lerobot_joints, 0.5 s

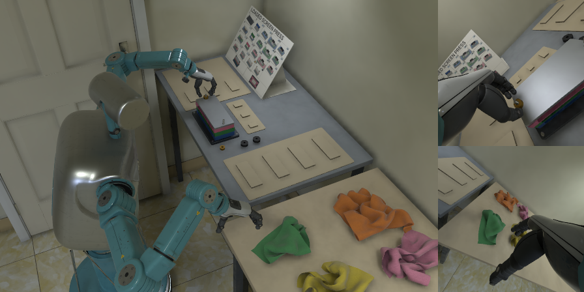R joints 140 84 -92 123 87 -86 39, 474 -370 194, 0 0 -100, 100 0 0, 96, tips 15 -12 123, 21 106 124, 4 106 125. L joints 134 88 -104 116 73 -73 41, 514 437 111, 0 0 -100, -98 -18 0, 34, tips 15 -22 124, 24 -71 125, 6 -71 125. Torso joints 156. Base. Camera 273 -1202 1318, 13 72 -68, 98 -20 -2
{"right_j1.pos": 139.8, "right_j2.pos": 83.9, "right_j3.pos": -91.9, "right_j4.pos": 122.6, "right_j5.pos": 87.0, "right_j6.pos": -85.9, "right_j7.pos": 38.8, "right_grip.pos": 100, "right_thumb_x.pos": 15.0, "right_thumb_y.pos": -12.0, "right_thumb_z.pos": 123.1, "right_index_x.pos": 21.2, "right_index_y.pos": 105.6, "right_index_z.pos": 124.3, "right_middle_x.pos": 4.0, "right_middle_y.pos": 106.3, "right_middle_z.pos": 125.3, "left_j1.pos": 134.2, "left_j2.pos": 87.8, "left_j3.pos": -104.4, "left_j4.pos": 116.4, "left_j5.pos": 73.3, "left_j6.pos": -73.0, "left_j7.pos": 40.7, "left_grip.pos": 35, "left_thumb_x.pos": 15.0, "left_thumb_y.pos": -22.5, "left_thumb_z.pos": 124.5, "left_index_x.pos": 23.9, "left_index_y.pos": -71.0, "left_index_z.pos": 125.4, "left_middle_x.pos": 5.9, "left_middle_y.pos": -71.0, "left_middle_z.pos": 125.0, "t1.pos": 156.4, "forward.pos": 0.0, "left.pos": 0.0, "turn_left.pos": 0.0}

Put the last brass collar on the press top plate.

{"right_j1.pos": 139.8, "right_j2.pos": 83.9, "right_j3.pos": -91.9, "right_j4.pos": 122.6, "right_j5.pos": 87.0, "right_j6.pos": -85.9, "right_j7.pos": 38.8, "right_grip.pos": 100, "right_thumb_x.pos": 15.0, "right_thumb_y.pos": -12.0, "right_thumb_z.pos": 123.1, "right_index_x.pos": 21.2, "right_index_y.pos": 105.6, "right_index_z.pos": 124.3, "right_middle_x.pos": 4.0, "right_middle_y.pos": 106.3, "right_middle_z.pos": 125.3, "left_j1.pos": 135.2, "left_j2.pos": 87.0, "left_j3.pos": -102.7, "left_j4.pos": 115.6, "left_j5.pos": 74.9, "left_j6.pos": -75.2, "left_j7.pos": 39.9, "left_grip.pos": 35, "left_thumb_x.pos": 15.2, "left_thumb_y.pos": -22.7, "left_thumb_z.pos": 124.4, "left_index_x.pos": 23.9, "left_index_y.pos": -71.1, "left_index_z.pos": 125.4, "left_middle_x.pos": 5.8, "left_middle_y.pos": -71.1, "left_middle_z.pos": 125.0, "t1.pos": 156.5, "forward.pos": 0.0, "left.pos": 0.1, "turn_left.pos": 0.0}
